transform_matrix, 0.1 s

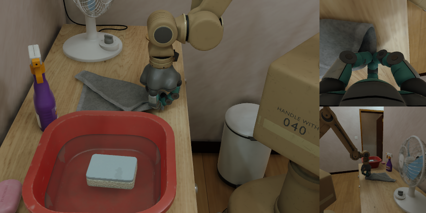R 431 -338 30, 0 0 -100, 14 99 0, 4, tips 0 -13 113, 10 6 113, -11 6 113. Camera 1013 226 624, -57 -56 -60, -71 70 3
matrix: -0.990 0.140 -0.001 0.431 0.140 0.990 0.004 -0.338 0.002 0.004 -1.000 0.030; gripper: 0.004; thumb: 0.000 -0.013 0.113; index: 0.010 0.006 0.113; middle: -0.011 0.006 0.113

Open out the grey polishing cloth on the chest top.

matrix: -0.990 0.140 -0.001 0.431 0.140 0.990 0.004 -0.338 0.002 0.004 -1.000 0.029; gripper: 0.000; thumb: 0.000 -0.006 0.107; index: -0.002 -0.001 0.099; middle: 0.002 -0.001 0.100
